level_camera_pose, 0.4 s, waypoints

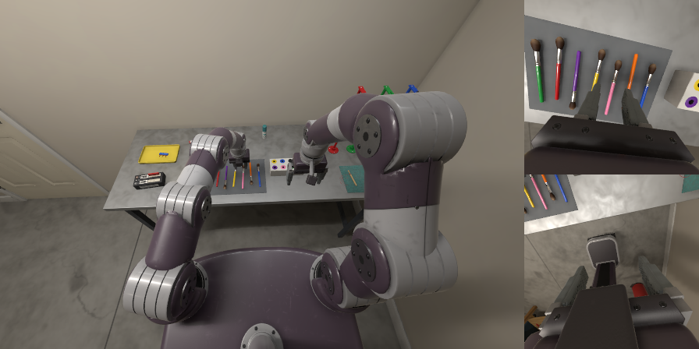R 145 580 372, 0 100 0, 100 0 5, 94. L -107 796 593, -2 99 16, 100 1 7, 40. Camera 883, 0 83 56, 100 0 0
R536645343500600500600500505094 L473699398498599516600501507040

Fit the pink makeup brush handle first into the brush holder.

L475714403499599516600500505027
